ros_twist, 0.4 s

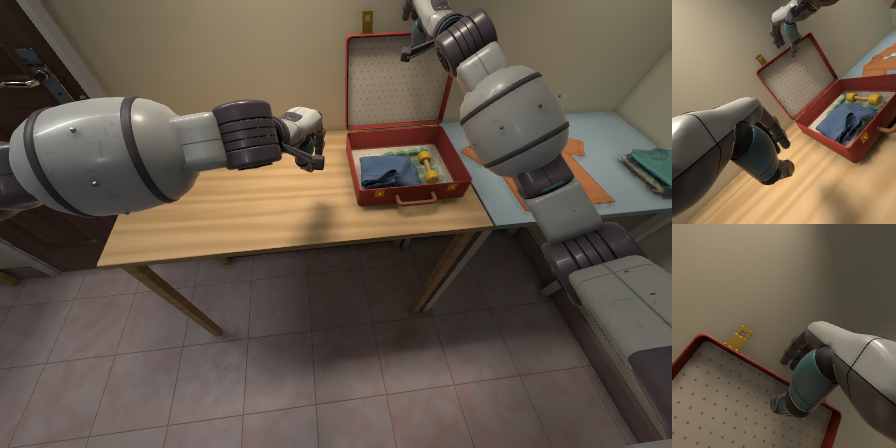R 984 -277 322, 74 0 -67, 67 0 74, 58, tips 21 19 153, 30 97 154, 6 98 154. L 705 -5 180, 28 -12 -95, -89 35 -30, 22, tips 21 -37 153, 30 -79 154, 6 -79 154. Base. Head -6 54. Camera 210 -8 598, 59 -6 -81, -10 -99 0

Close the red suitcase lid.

right_twist: {linear: {x: 0.029, y: 0.009, z: -0.039}, angular: {x: 0.00, y: 0.00, z: 0.00}}
right_gripper: {position: 0.058}
right_thumb: {thumb_x: 0.000, thumb_y: 0.000, thumb_z: 0.000}
right_index: {index_x: 0.000, index_y: 0.000, index_z: 0.000}
right_middle: {middle_x: 0.000, middle_y: 0.000, middle_z: 0.000}
left_twist: {linear: {x: 0.000, y: 0.000, z: 0.000}, angular: {x: 0.00, y: 0.00, z: 0.00}}
left_gripper: {position: 0.022}
left_thumb: {thumb_x: 0.000, thumb_y: 0.000, thumb_z: 0.000}
left_index: {index_x: 0.000, index_y: 0.000, index_z: 0.000}
left_middle: {middle_x: 0.000, middle_y: 0.000, middle_z: 0.000}
cmd_vel: {linear: {x: 0.000, y: 0.000}, angular: {z: 0.000}}
head: {pan: 0.00, tilt: 0.00}
